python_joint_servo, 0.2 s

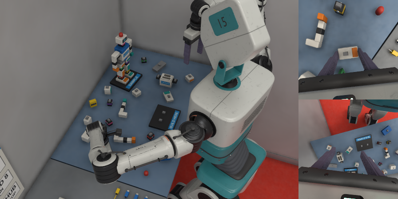R joints 131 45 -96 116 -54 98 -106, 334 -170 354, 0 0 -100, 2 100 0, 90. L joints 95 68 -122 103 -81 62 -89, 386 338 20, -9 -18 -98, -88 48 0, 68. Torso joints 335. Base. Camera -293 857 1389, 43 -50 -75, -75 -66 1
right.servo_j([2.279, 0.788, -1.672, 2.032, -0.945, 1.707, -1.857])
right.gripper.move(0.090)
left.servo_j([1.656, 1.192, -2.123, 1.797, -1.421, 1.085, -1.558])
left.gripper.move(0.068)
torso.move(0.335)
base.move(0.000, 0.000, 0.000)

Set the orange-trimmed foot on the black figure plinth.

right.servo_j([2.255, 0.790, -1.715, 2.046, -0.988, 1.662, -1.720])
left.servo_j([1.707, 1.218, -2.096, 1.860, -1.421, 1.139, -1.458])
left.gripper.move(0.058)
